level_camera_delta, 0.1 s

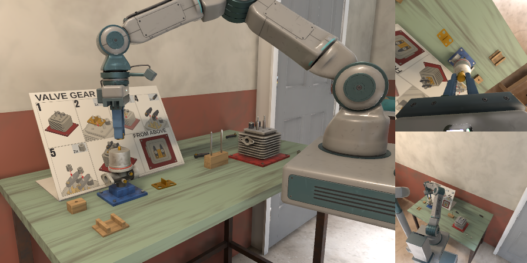R -199 166 753, 2 100 -1, 8 -1 -100, 21. Base. Camera 336, 0 21 98, 100 0 0

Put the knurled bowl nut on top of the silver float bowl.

R498511497500500501490
